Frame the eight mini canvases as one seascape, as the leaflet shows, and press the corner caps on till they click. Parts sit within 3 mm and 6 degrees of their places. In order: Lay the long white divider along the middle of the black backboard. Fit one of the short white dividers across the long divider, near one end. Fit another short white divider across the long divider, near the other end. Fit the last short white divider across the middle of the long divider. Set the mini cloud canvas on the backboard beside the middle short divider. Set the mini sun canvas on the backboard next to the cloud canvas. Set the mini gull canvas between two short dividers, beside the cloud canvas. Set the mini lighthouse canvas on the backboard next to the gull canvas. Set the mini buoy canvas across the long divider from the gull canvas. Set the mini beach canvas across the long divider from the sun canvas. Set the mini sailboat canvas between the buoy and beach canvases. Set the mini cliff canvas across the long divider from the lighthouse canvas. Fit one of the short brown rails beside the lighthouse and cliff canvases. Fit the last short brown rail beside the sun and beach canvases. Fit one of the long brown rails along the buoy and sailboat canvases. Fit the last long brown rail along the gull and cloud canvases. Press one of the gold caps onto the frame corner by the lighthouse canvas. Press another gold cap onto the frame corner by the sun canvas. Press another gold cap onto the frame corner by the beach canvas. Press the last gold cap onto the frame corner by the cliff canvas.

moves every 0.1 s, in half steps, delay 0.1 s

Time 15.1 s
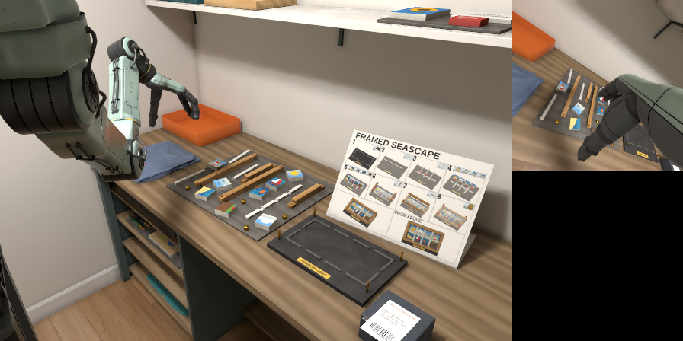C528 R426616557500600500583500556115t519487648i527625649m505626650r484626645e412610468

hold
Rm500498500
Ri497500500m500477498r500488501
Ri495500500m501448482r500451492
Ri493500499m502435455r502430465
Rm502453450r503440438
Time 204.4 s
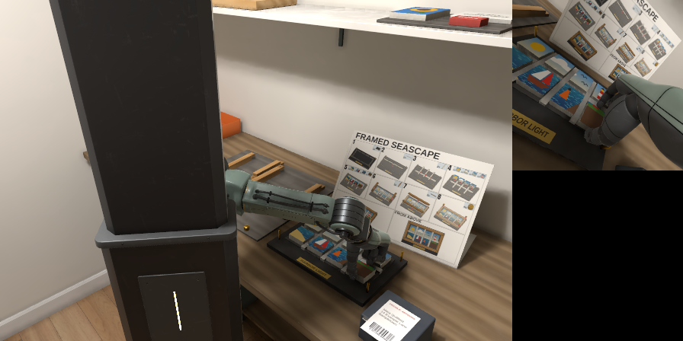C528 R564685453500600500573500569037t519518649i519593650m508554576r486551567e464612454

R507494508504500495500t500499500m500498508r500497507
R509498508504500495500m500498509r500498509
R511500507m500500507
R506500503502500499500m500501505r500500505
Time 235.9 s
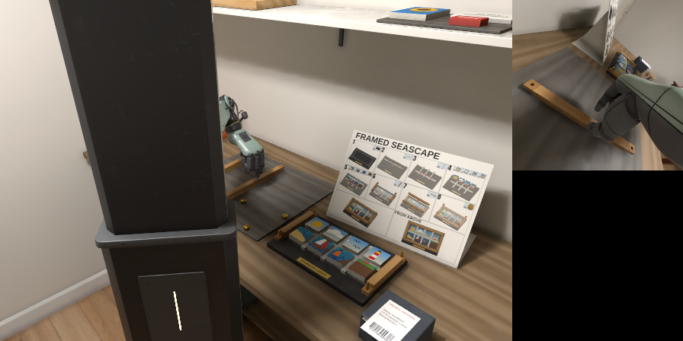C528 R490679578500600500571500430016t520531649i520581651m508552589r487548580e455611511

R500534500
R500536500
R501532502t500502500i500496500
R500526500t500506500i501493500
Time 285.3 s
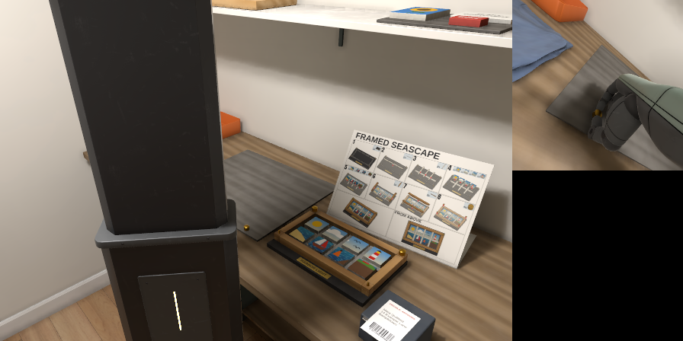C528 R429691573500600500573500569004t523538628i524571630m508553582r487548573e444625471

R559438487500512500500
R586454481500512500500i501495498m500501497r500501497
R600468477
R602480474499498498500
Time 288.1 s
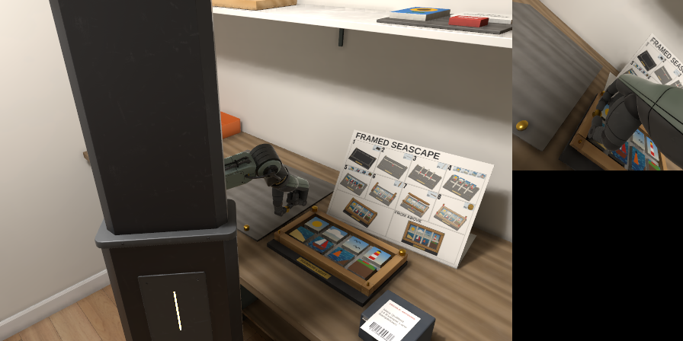C528 R517674501500600501569499573005t522539628i525571630m508554576r487552568e418621449

R473526465497528499500
R478534478497520499500
R487536489500510500500
R495526496500504500500
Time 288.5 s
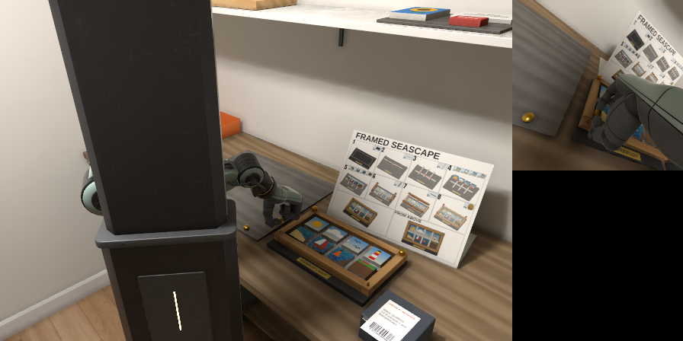C528 R512679493500600500583500556005t522539628i525571630m508554576r487552568e409616445

R499514498
R498508501
hold
R500500500
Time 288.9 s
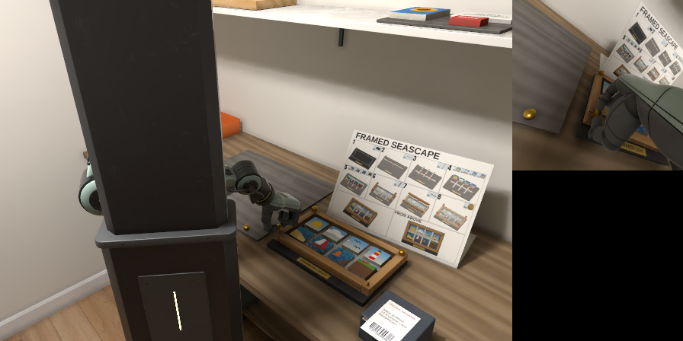C528 R511683493500600500584500555005t522539628i525571630m508554576r487552568e408616445

hold
Rt502505498
R500500500
hold
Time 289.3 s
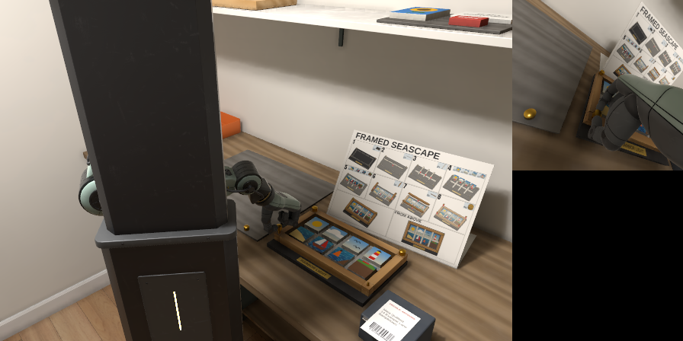C528 R511684493500600500584500555005t523538628i525571630m508554576r487552568e408616445

R500502500
R500506500498500501500
R500508500
R500508500
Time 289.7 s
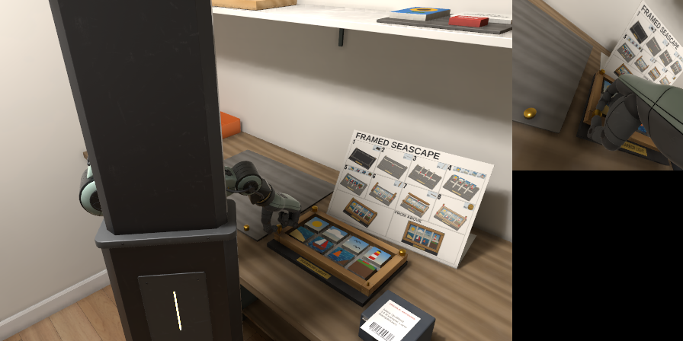C528 R511684493500600500584501555005t523538628i525571630m508554576r487552568e408616445

R500508500
R500506500
R500504500
hold
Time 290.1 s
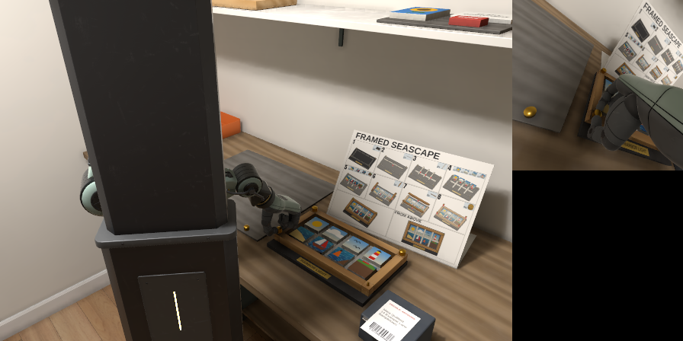C528 R512686493499600499584501555005t523538628i525571630m508554576r487552568e409616445

R500502500
hold
hold
hold
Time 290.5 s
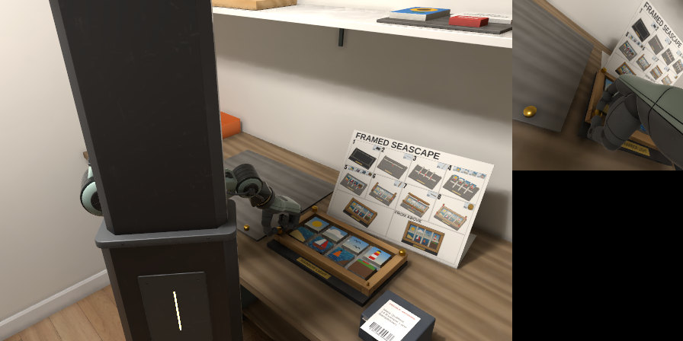C528 R512686493499600499584501555005t523538628i525571630m508554576r487552568e409616445

R500506500t500509497i501492497
R500512500t501511495i502490495
R500514500i502489495
R498516501t501512496
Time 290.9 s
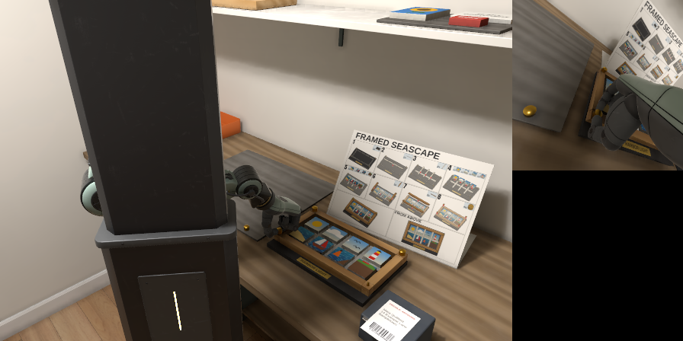C528 R512687493500600500584500555004t523539627i525570630m508554576r487552568e409617445

R498516501500500500500t501511497
R497514499
hold
hold
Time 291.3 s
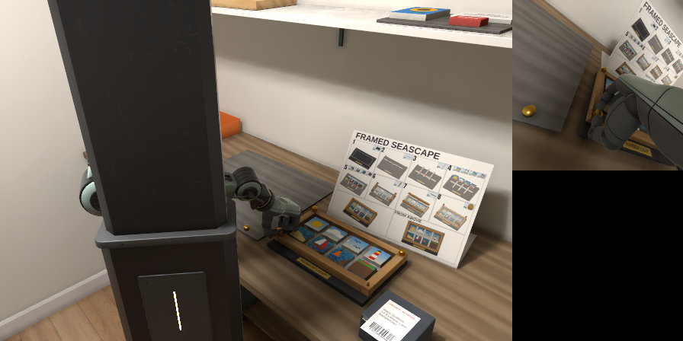C528 R512688493501600501584499555004t523539627i525570629m508554576r487552568e409616445

R497504499t501506498i501495498
R496494500498500504500t500501500i500499500
Rt500499500i500500499
R498498501i500500499
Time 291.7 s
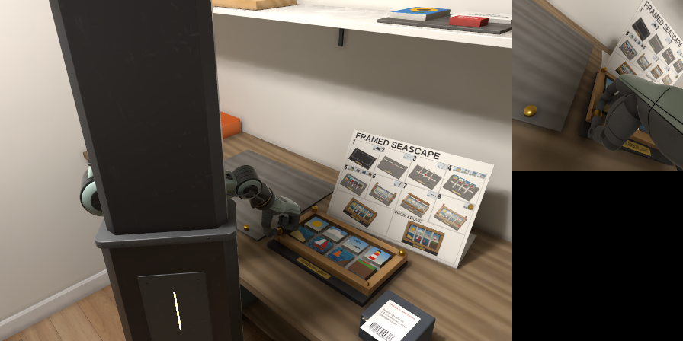C528 R511687493499600500584501555006t522538628i525571630m508554576r487552568e409617445

Rt500499499i500500499
R498496501t500500499i500499499
R495488503499494498500t500497500i500502499
R488480507500488500500t500494501i499507500m500499504r500499503
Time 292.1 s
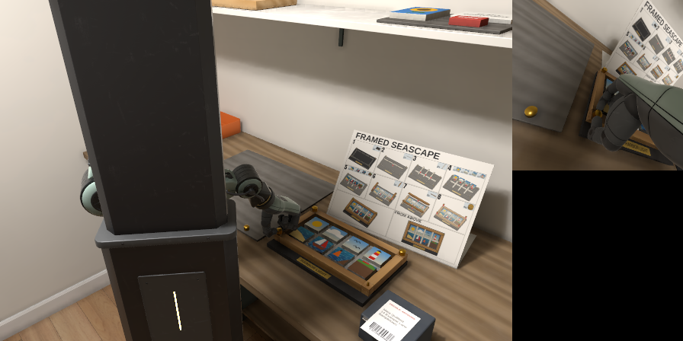C528 R511686493499600499583501555007t522537627i525572630m508554576r487552568e409617445

R474480515500482500500t500495501i498509500m500498508r500499506
R465484523500474500500t500498501i498506501m500498509r500499506
R460490527500468500500m500499508r500499506
R457494529500464500500i500500501m500500505r500498505
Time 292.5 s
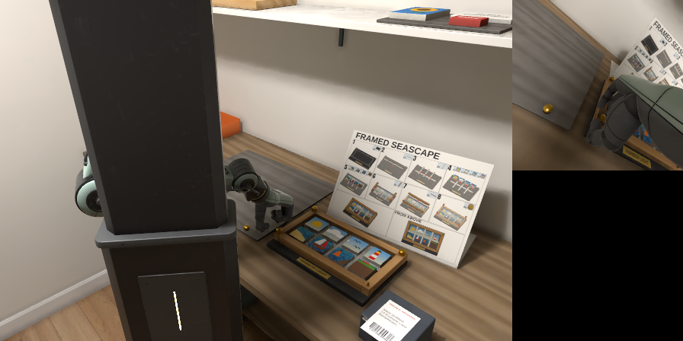C528 R505682497500600499573501568015t522532628i523581630m508552584r487551574e407615442

R454498529501464502500m500500504r500498505
R456500528501464502500
R457502529501464502500
R457506529503464501500
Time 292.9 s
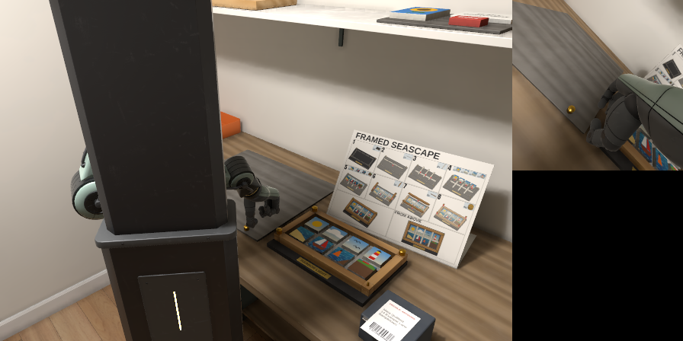C528 R495682503500600498551501586015t522532629i523580631m508552589r487548579e407614438

R462508526503468501500
R471508521501476502500
R481510515501484502500
R487510510501490502500
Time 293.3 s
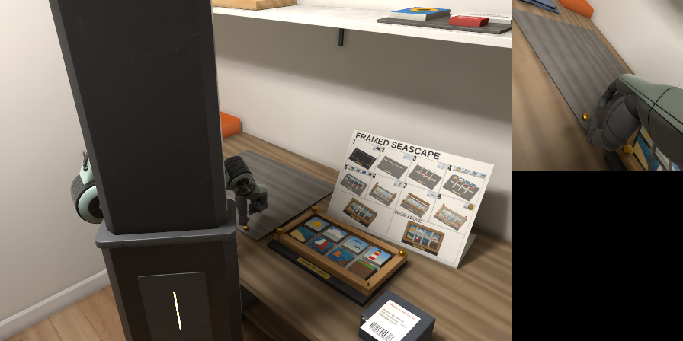C528 R487684508501600499532501595015t522532629i523580631m508552589r487548579e409614435

R493508504501494502500
hold
R500500500
hold
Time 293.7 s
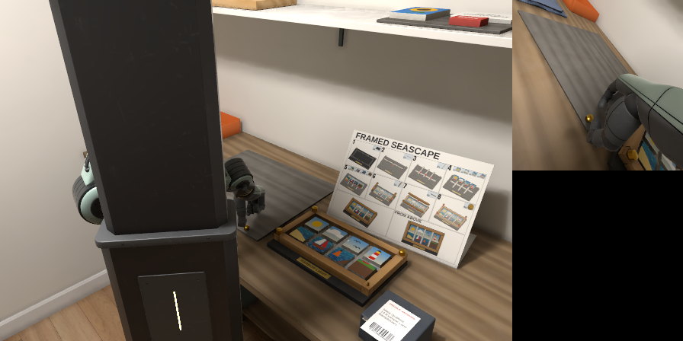C528 R486685509500600499528501596015t522532629i523580631m508552589r487548579e410615435

R500502500
R500520500
R500538500
R501540502502500499500
R503532501t500501500i500498500
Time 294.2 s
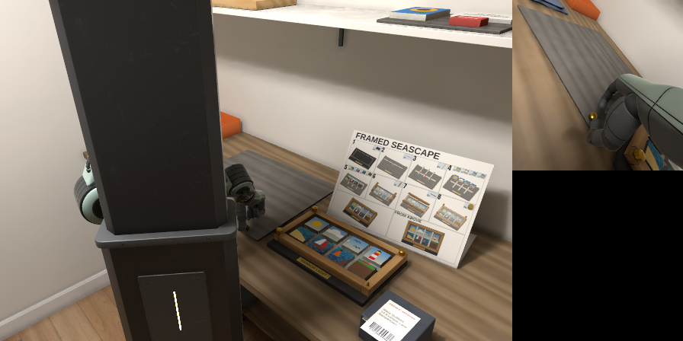C528 R486691509499600499528501596015t522532629i523580631m508552589r487548579e410615435

R502522499t500505500i500495500
R500514500
Ri501495500
Ri501495500
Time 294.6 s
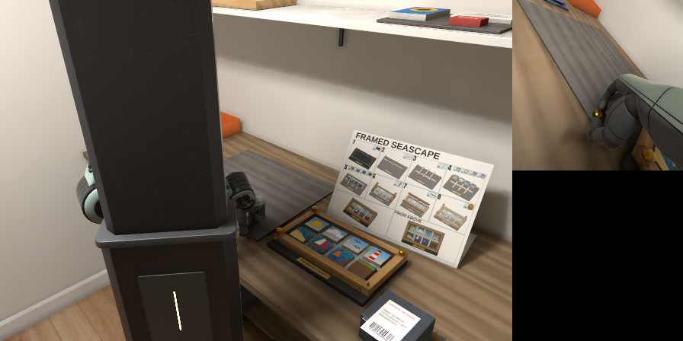C528 R486695509500600500528500596008t522537629i523576631m508552589r487548579e411616436

Rt500501500i501495500
Rt500502500i500495500
Rt500499499i500499499
Rt500501499i500498498m500500498r500500499
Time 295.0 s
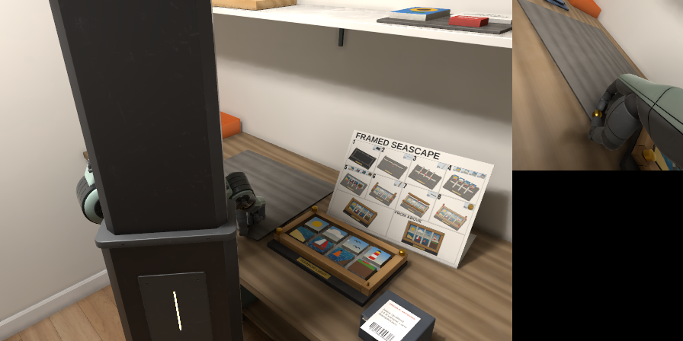C528 R486695509500600500528500596005t522538629i524572631m508552589r487548579e411616436

Rt501504498i501496497m500499496r500500496
Rt501505498
R500498500t501506498i501495498m500500496r500500496
R500482500m500500496r500500497
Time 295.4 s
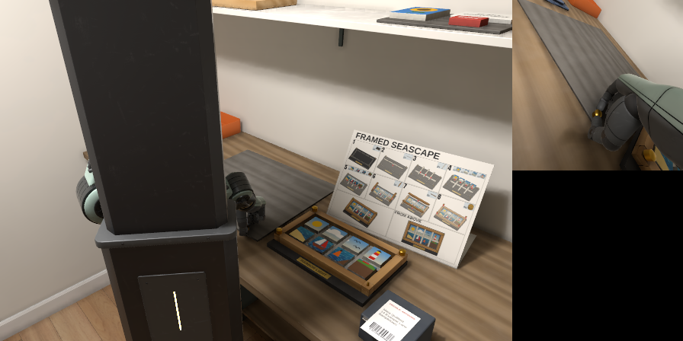C528 R486695509500600500528500596004t522538628i524571630m508551586r487549576e411616436

R502464496500502500500i501495498m500500496r500500497
R514450488500504500500i501494498m500500496r500501497
R527446475500508500500m500500496r500501497
R539460464498510501500
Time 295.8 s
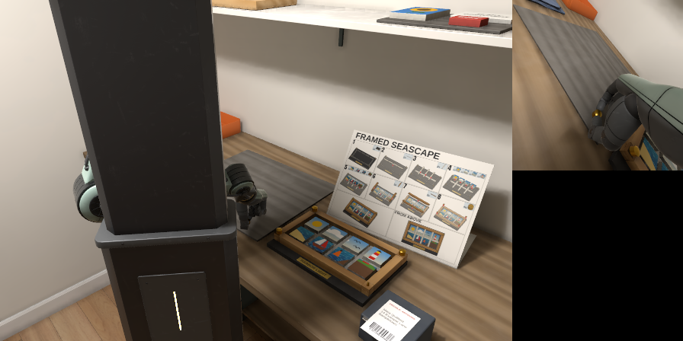C528 R488686507500600500530500595004t523538628i524570630m508552581r487549572e409615437

R549478456498512501500m500501497r500501497
R553488451500514500500
R557496447498514501500
R561500442498516501500m500502498r500502498
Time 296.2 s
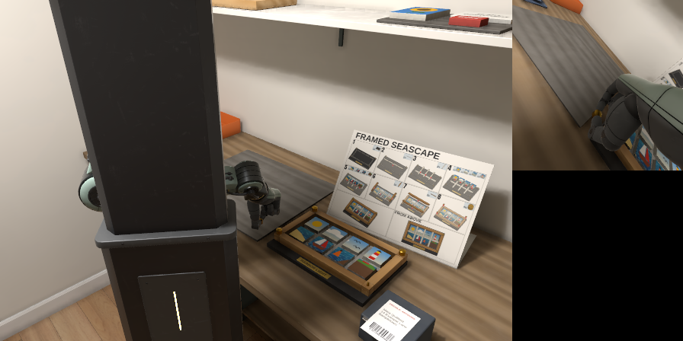C528 R499681497500600501540499592004t523538628i524570630m508553577r487550569e407616449

R567500439498518501500
R572500433498518501500
R576502431497518499500
R576500431497518499500
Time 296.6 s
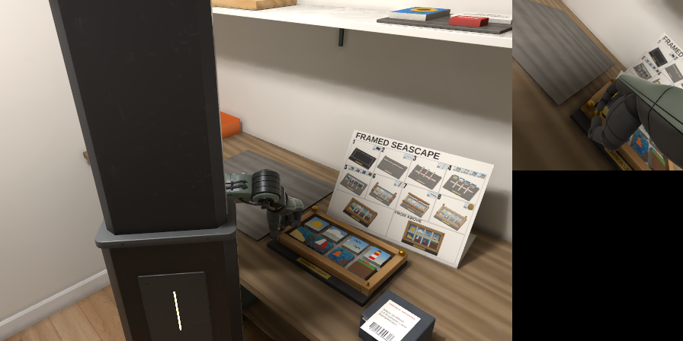C528 R514681483500600501551499586005t523538628i524570630m508554575r487552567e416620461

R573500431498520501500
R573500431498520501500
R576500431497518499500
R576500431497518499500
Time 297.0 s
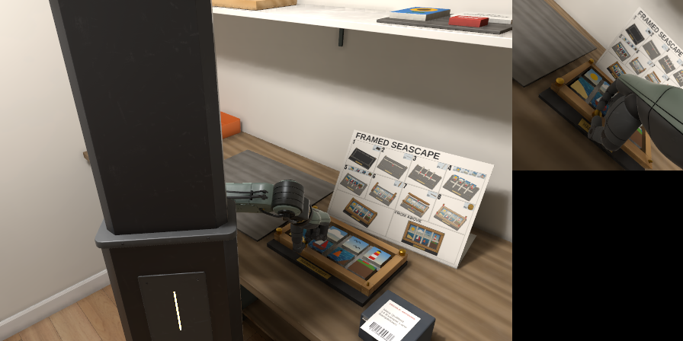C528 R531681468500600501563500578005t523538628i524570630m508554575r487552567e431624464

R574500432497520499500
R574500432497520499500
R574500432499520498500
R573498431499518498500
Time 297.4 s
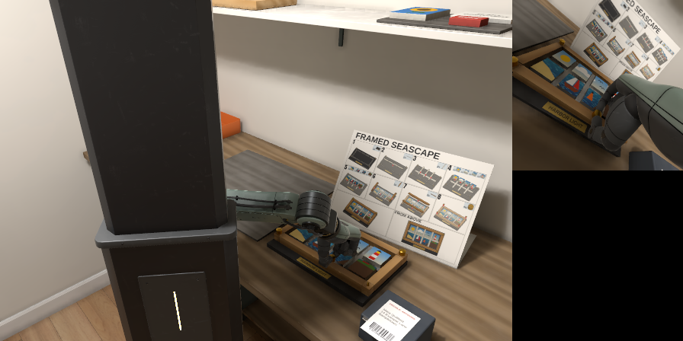C528 R547681453500600500574500567005t523538628i524570630m508554575r487552567e446626460

R567498436497518499500
R562500444497516499500
R547502457499512498500
R532504470499508498500
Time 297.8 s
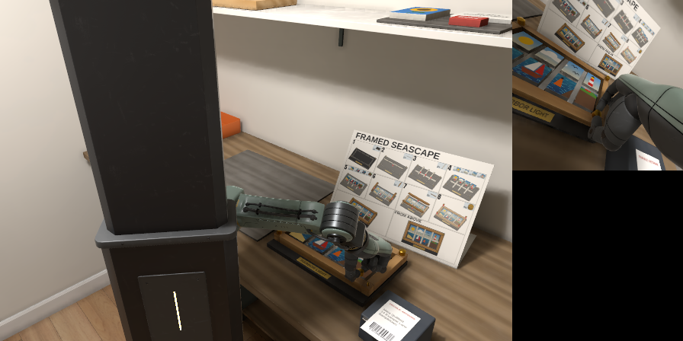C528 R562682439500600500582500558005t523538628i524570630m508554575r487552567e461625454

R516506484
R506508494500502500500
R500506500
R498504501
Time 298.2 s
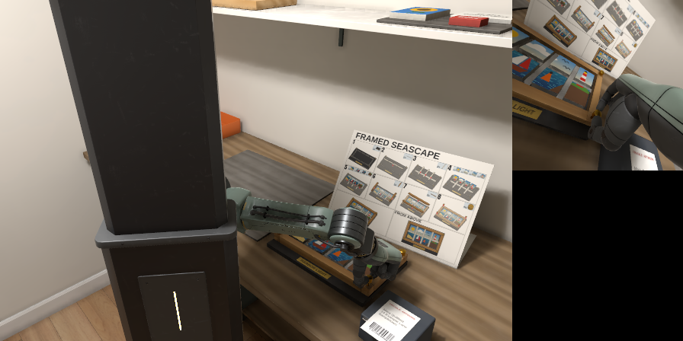C528 R565683436499600501583500555005t523538628i524570630m508554575r487552567e465625451

R498502501497500499500
hold
hold
hold
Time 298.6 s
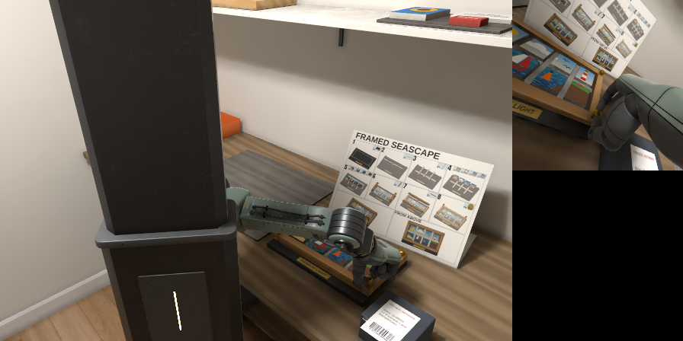C528 R565683436500600500584500555005t523538628i524570630m508554575r487552567e465625452

R500502500
R502504499
R502506499
R500508500501500497500i500496498
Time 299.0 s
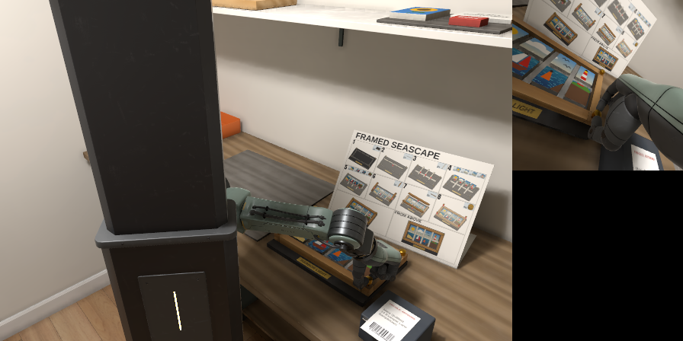C528 R565684436500600499584500555005t523538628i524570630m508554575r487552567e465625452

R500508500t500503499i500498499
R500508500500500500500t500502499m500499502r500499502
R500504500m500499503r500498503
R500502500m500499504r500498504
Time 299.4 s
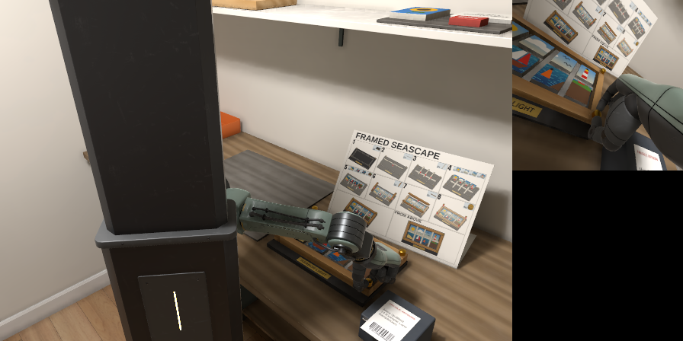C528 R565686436501600500583500555005t522538628i524571630m508554576r487552568e465625452

hold
hold
R500508500
R498514501t501505498i501496498
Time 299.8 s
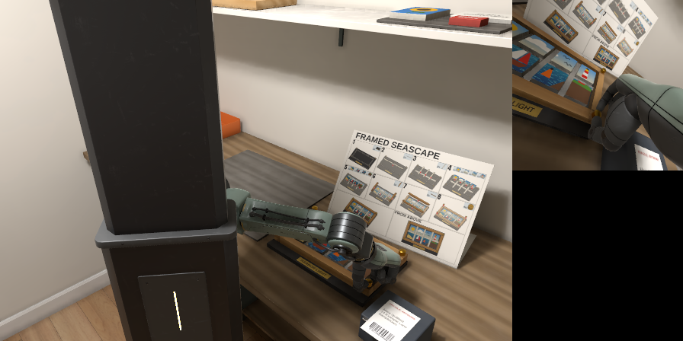C528 R565686436501600500583500555005t522538628i524571630m508553580r487550571e465625452

R498516501i501495498m500500498r500501498
R498516501t501507498i501494498
R498514501t501508498i501494499m500501497r500501497
Rt501509497i501493499
